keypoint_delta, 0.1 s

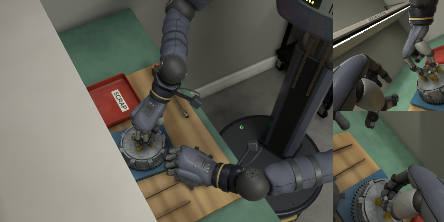R -45 1005 604, 1 100 0, -70 0 -72, 5, tips 12 37 124, 23 57 124, 6 59 126, -9 41 58, -21 40 52. L 13 935 487, -56 79 26, 71 62 -33, 13, tips 15 -27 124, 15 -66 125, 7 -43 74, -10 -40 66, -21 -39 60. Base. Camera 1117, 0 82 57, 100 0 0

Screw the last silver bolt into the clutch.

R501501499500500486496500512t504513496i499496499m500493497r499501499l500501499 L500501499504502499497496502t500500500i500500500m500500500r500500500l500500500 B500500500
